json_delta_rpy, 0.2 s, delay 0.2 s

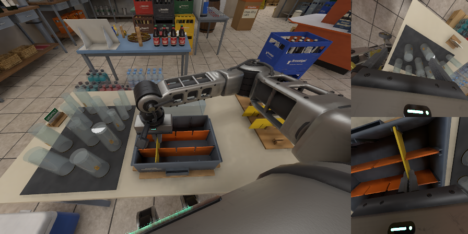R 340 -32 64, 0 0 -100, 29 96 0, 2. L 355 378 257, 0 0 -100, 100 0 0, 110. Base. Head -19 50. Camera 113 -25 458, 60 -20 -77, -32 -95 0

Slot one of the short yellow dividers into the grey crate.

{"right": {"position": {"x": 0.2, "y": -0.2, "z": -2.3}, "grip": 0.00}}
